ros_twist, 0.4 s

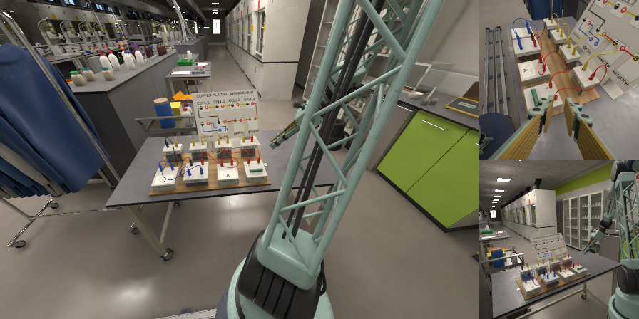R 294 -508 206, 57 18 -80, 27 -96 -2, 26. Base. Camera 31 142 645, 46 -62 -63, -80 -60 0

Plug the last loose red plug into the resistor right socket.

twist: {linear: {x: -0.061, y: -0.135, z: 0.109}, angular: {x: -0.20, y: 0.86, z: -0.31}}
gripper: {position: 0.026}
cmd_vel: {linear: {x: 0.000, y: 0.000}, angular: {z: 0.000}}
